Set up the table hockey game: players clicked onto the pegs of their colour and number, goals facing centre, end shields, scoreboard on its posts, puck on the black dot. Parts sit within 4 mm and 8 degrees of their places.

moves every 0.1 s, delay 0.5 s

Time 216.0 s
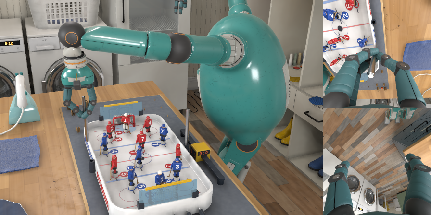C525 R523603753500600500474500403126t500425646i512574647m488574647e586570785 L443632515504600501401504486000t500506645i512495646m488496646e510588538

L500503500
hold
hold
hold
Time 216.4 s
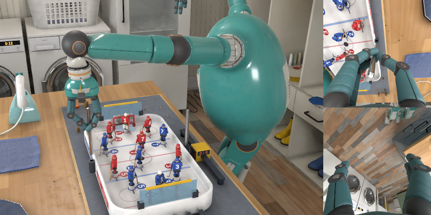C525 R523603753500600500474500403126t500425646i512574647m488574647e585570785 L448634501504600501401504486000t500506645i512495646m488496646e509590538

hold
L500501500
L499503500
L499504500
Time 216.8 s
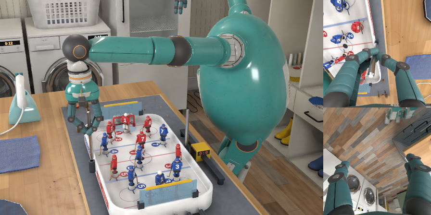C525 R523603753500600500474500403126t500425646i512574647m488574647e585570785 L449636501504600501401504486000t500506645i512495646m488496646e510590537

L499505500
L499505500
L499505500
L500505500
L500506500
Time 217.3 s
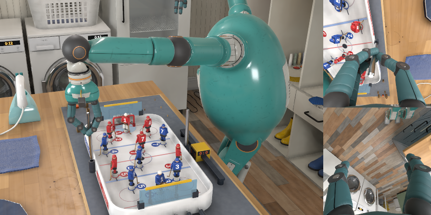C525 R523603753500600500474500403126t500425646i512574647m488574647e585570785 L448637501504600501401504486000t500506645i512495646m488496646e510591537

L500506500
L500505500
L500505499
L500506500
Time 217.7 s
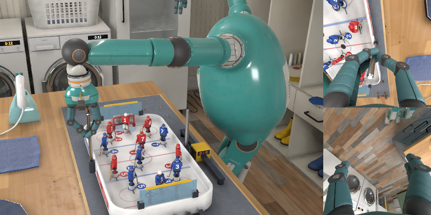C525 R523603753500600500474500403126t500425646i512574647m488574647e585570785 L448639501504600501401504486000t500506645i512496646m488496646e509591537

L500506500
L500505500
L500505500
L500505500
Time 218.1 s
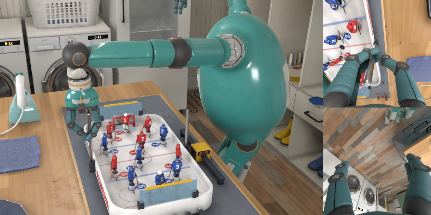C525 R523603753500600500474500403126t500425646i512574647m488574647e585570785 L448641501504600501401504486000t500506645i512496646m488496646e510592537

L500504499
hold
L500501500
hold
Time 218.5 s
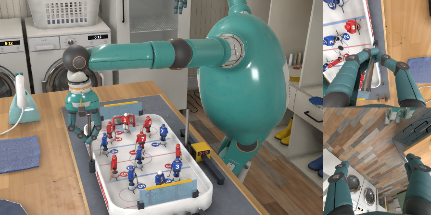C525 R523603753500600500474500403126t500425646i512574647m488574647e585570785 L448643501504600501401504486000t500506645i512496646m488496646e510592536

hold
hold
L500500500t500503500i500497501m500496501
Lt500512501i500488501m500488501
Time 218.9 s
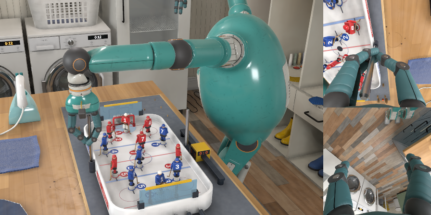C525 R523603753500600500474500403126t500425646i512574647m488574647e585570785 L448644501504600501401504486000t500506645i512496646m488496646e511593536

Lt500517501i500483501m500483501
Lt500516500i500482500m500482500
Li500485500m500485500
Li500488500m500488500
Li500496500m500496500
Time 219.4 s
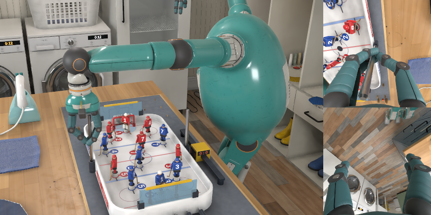C525 R523603753500600500474500403126t500425646i512574647m488574647e585570785 L448644501504600501401504486000t500507645i512495646m488495646e511593536

Li500501500m500501500
L500498500i500504500m500504500
L500490500m500503500
L500480500
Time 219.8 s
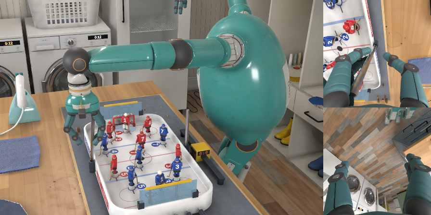C525 R523603753500600500474500403126t500425646i512574647m488574647e585570785 L448644501504600501401504486030t500524645i512476646m488477646e511593536

L499468500
L499461501
L498465505500498500500
L497475510499496500500
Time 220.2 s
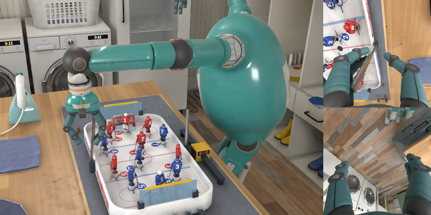C525 R523603753500600500474500403126t500425646i512574647m488574647e585570785 L448644501504600501401504486032t500524645i512476646m488476647e511592536

Re501500500 L493486524499490500500e506490499
L489493538499484500500
L487497550499480500500
L485499556500478500500
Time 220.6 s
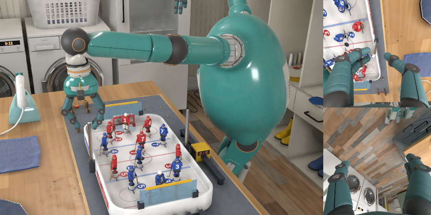C525 R523603753500600500474500403126t500425646i512574647m488574647e585570785 L448630501503600501401504486031t500524645i512477646m488477647e507590539

L484500558500477501500
L483500559499476501500
L484500558500476501500
L483500559500476500500
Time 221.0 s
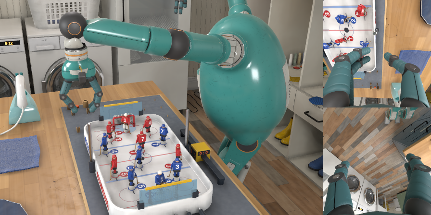C525 R523603753500600500474500403126t500425646i512574647m488574647e586570785 L444624514503600500405503468031t500524645i512477646m488477647e508586540

L484500558500476500500
L484500559500476501500e479495519
L484500558500476501500e479495522
L484500558500476501500e477497525
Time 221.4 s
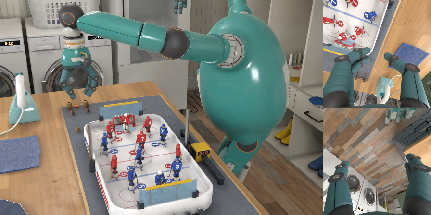C525 R523603753500600500474500403126t500425646i512574647m488574647e586570785 L437624539502600500422502438031t500524645i512477646m488477647e508585540

L484500557500476501500e477497528
L483500558500476501500e476496533
L483500558500476501500
L484501558500476500500
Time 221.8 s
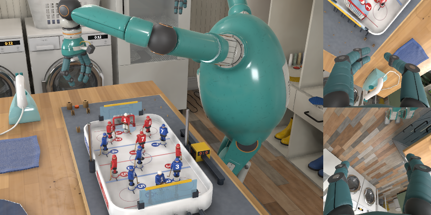C525 R523603753500600500474500403126t500425646i512574647m488574647e585570785 L429624565502600500449501414031t500524645i512477646m488477647e500584547

L485504557500477501500
L485510555500478501500
L487524545500482501500
L491538531500487500500
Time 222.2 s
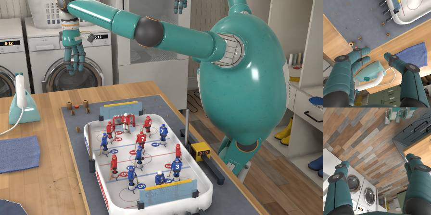C525 R523603753500600500474500403126t500425646i512574647m488574647e586570785 L422623591501600500482500402031t500524645i512477646m488477647e489582560

L496550515500493500500
L499556505501497501500
L500553500
L500545500
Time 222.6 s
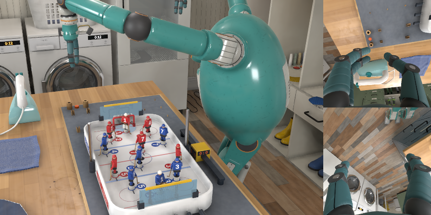C525 R523603753500600500474500403126t500425646i512574647m488574647e586570785 L415627615500600500516500401031t500524645i512477646m488477647e480583578

L501534500
L500522500
L500512499
L500508500
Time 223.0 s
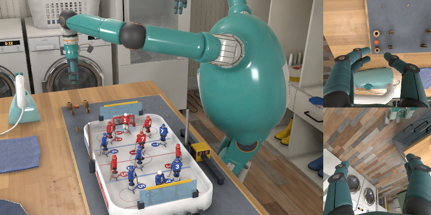C525 R523603753500600500474500403126t500425646i512574647m488574647e586570785 L413649621500600500526500403031t500524645i512477646m488477647e476592582

hold
L500501500
hold
hold
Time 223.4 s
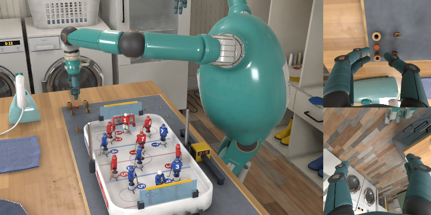C525 R523603753500600500474500403126t500425646i512574647m488574647e586570785 L413662621500600500525500403031t500524645i512477646m488477647e475598580

hold
L500508500
L501517500
L501520500t500497499i500502499m500502499
L500516500t500498500i500502500m500502500
L500511500t500498500
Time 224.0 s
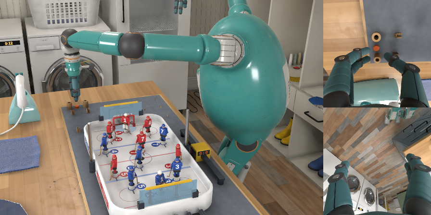C525 R523603753500600500474500403126t500425646i512574647m488574647e586570785 L413663621500600500525500403031t500524645i512477646m488477647e475599580

L500508500t500498500m500502500
Lt500501500i500499500m500499500
Lt500500501i500500501m500500501
Li500500501
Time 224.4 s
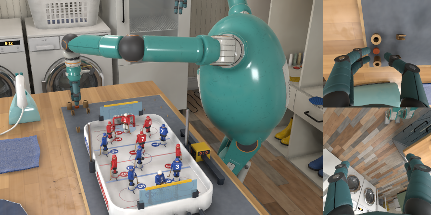C525 R523603753500600500474500403126t500425646i512574647m488574647e586570785 L413669621500600500525500403030t500524645i512477646m488477646e475602580

Li500501500
L500500500
L500501500i500500499m500500499
L500502500
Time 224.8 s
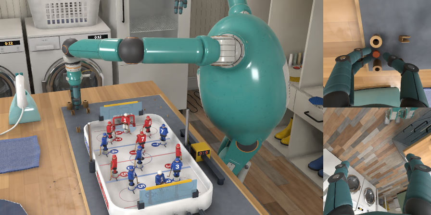C525 R523603753500600500474500403126t500425646i512574647m488574647e586570785 L413673621500600500525500403026t500522645i512479646m488479646e475604580

L500503500
L500504500
L500503500
L500504500
hold
Lt500496499i500503500m500504500
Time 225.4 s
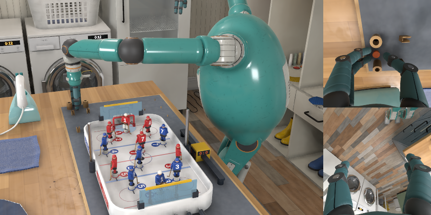C525 R523603753500600500474500403126t500425646i512574647m488574647e586570785 L413673621500600500525500403026t500522646i512479646m488479646e475604580

Lt500495500i500504500
L500503500
Lt500495500i500504500m500505500
L500503501t500495500i500504500m500505500
Lt500495500i500504500m500504500
L500502502t500494499i500504500m500505500
Lt500493499i500504500m500505500
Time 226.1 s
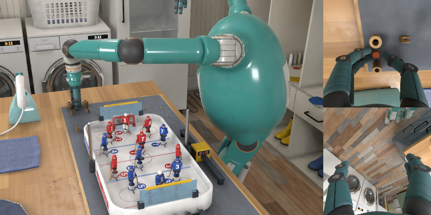C525 R523603753500600500474500403126t500425646i512574647m488574647e586570785 L413674621500600500525500403024t500521645i512480646m488479646e474604580

Lt500493499i500504500
Li500504500m500505500
Lt500498499i500499500m500501500
Lt500495498i500502499m500502499
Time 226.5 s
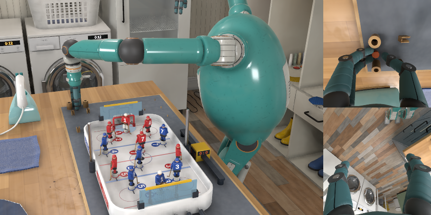C525 R523603753500600500474500403126t500425646i512574647m488574647e586570785 L414673621500600500526500403017t500519646i512485646m488485646e475604580

Lt500494497m500502498
Li500503499m500503499
Lt500494498m500503499
Li500503499
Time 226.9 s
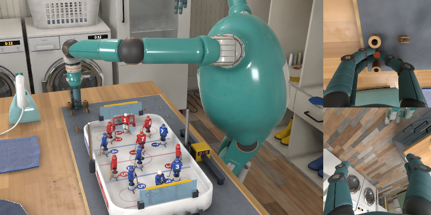C525 R523603753500600500474500403126t500425646i512574647m488574647e586570785 L414673621500600500526500403010t500516646i512488647m488488647e475604580

hold
L500500500500500500500
L500499500
L500496501
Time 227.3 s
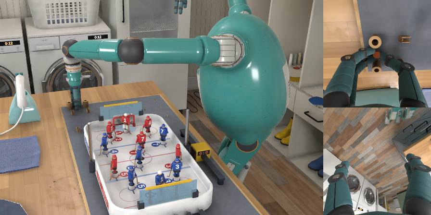C525 R523603753500600500474500403126t500425646i512574647m488574647e586570785 L413674621500600500525500403009t500515645i512488646m488489646e475604580

L500488501
L500479500
L500466499
L500454499
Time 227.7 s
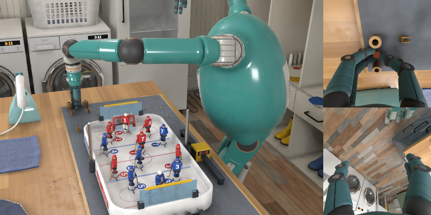C525 R523603753500600500474500403126t500425646i512574647m488574647e586570785 L413673621500600500525500403009t500514645i512488646m488489646e475604580

L502447496500502499500
L505449491500504499500
L514460478500509500500
L522473465500515500500
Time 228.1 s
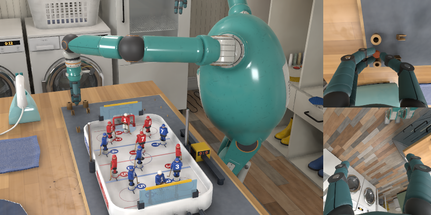C525 R523603753500600500474500403126t500425646i512574647m488574647e586570785 L414667621500600500525500403009t500514645i512488646m488489647e475602580

L528485454500519500500
L532495450500521499500
L533500449500521499500
L532500450500521499500
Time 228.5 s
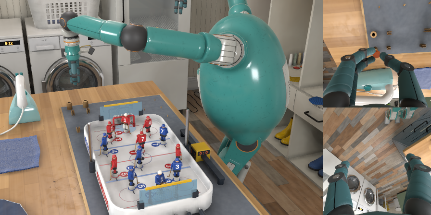C525 R523603753500600500474500403126t500425646i512574647m488574647e586570785 L415645618500600500521500402009t500514645i512488646m488489647e477592578

L532500449500521499500
L532500450500521499500
L533501448500521500500
L533501449500521500500
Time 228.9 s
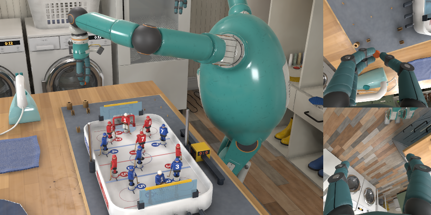C525 R523603753500600500474500403126t500425646i512574647m488574647e586570785 L428639598500600500492500400009t500514645i512488646m488489647e488588559

L532500449500522499500
L532500450500522499500
L532500449500521499500
L532500449500521499500e542499488
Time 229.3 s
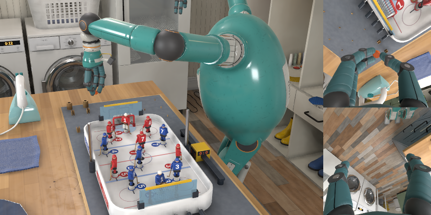C525 R523603753500600500474500403126t500425646i512574647m488574647e586570785 L443639576500600500461500408009t500514645i512488646m488489647e505587541

L532500449499521500500
L532500450500522500500
L533501449500522499500
L532503451500521499500
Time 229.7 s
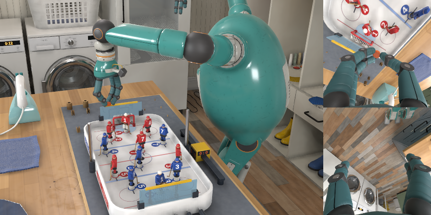C525 R523603753500600500474500403126t500425646i512574647m488574647e586570785 L458639553500600501433500425009t500514645i512488646m488489647e526586531

L527509457499518500500
L522515465499515500500e519505499
L513517480500509500500
L505516491500504500500
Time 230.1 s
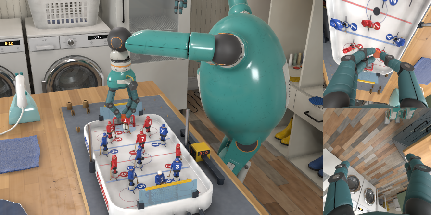C525 R523603753500600500474500403126t500425646i512574647m488574647e586570785 L472640531500600501413500450009t500514645i512488646m488489647e544585527

L502512497
L500508499
L500504500
hold
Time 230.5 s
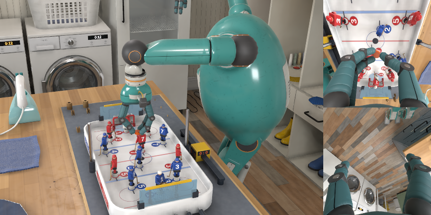C525 R523603753500600500474500403126t500425646i512574647m488574647e586570785 L483644514500600501404500473009t500514645i512488646m488489647e556586526

Lt500496499i500504499m500504499
hold
hold
L501508501
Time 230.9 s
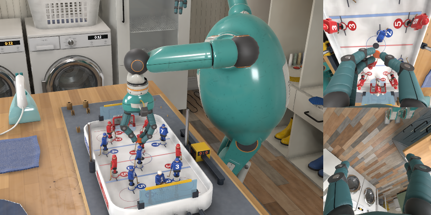C525 R523603753500600500474500403126t500425646i512574647m488574647e586570785 L484649513500600500403500475009t500514645i512488646m488489647e557586526

L502517502
L502524501
L501526500
L501523500
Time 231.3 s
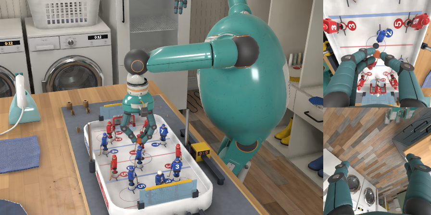C525 R523603753500600500474500403126t500425646i512574647m488574647e586570785 L484649513500600500403500475009t500515646i512488646m488489647e557586526

L500516501e499504499
L500510501
L500506500
hold
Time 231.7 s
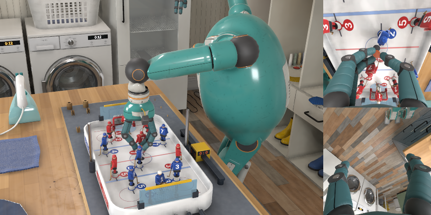C525 R523603753500600500474500403126t500425646i512574647m488574647e586570785 L485657513500600500403500475009t500515646i512489646m488489647e557586526

L500501500
hold
hold
L500500500t500498499i500502499m500502499
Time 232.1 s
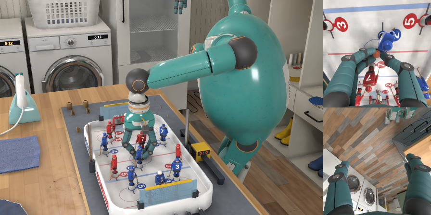C525 R523603753500600500474500403126t500425646i512574647m488574647e586570785 L485664513500600500403500475009t500515646i512489646m488489647e556588526

L500499500t500499500i500501500m500501500
Lt500502500i500498500m500498500
Lt500503500i500497500m500497500
Lt500504500i500495500m500495500
L500499500t500506500i500493500m500492500
